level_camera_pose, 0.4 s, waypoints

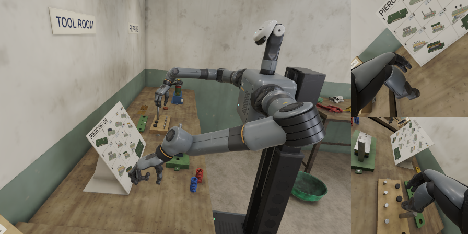R -63 464 1346, -1 100 -2, -64 -2 -77, 39, tips 17 19 124, 26 74 125, 6 75 125, -13 41 67. L -74 522 627, 0 100 -1, 100 0 -6, 65, tips 17 -6 123, 27 -87 125, 6 -87 125, -13 -40 66. Base. Camera 633, 2 38 92, 100 -6 0
R484616587499600498436498423039t500500500i500500500m500500500r500500500 L481631407500600499600500494065t500500500i500500500m500500500r500500500 B500500500

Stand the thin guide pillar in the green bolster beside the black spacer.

R477619599499600498426498433039 Lm500499499
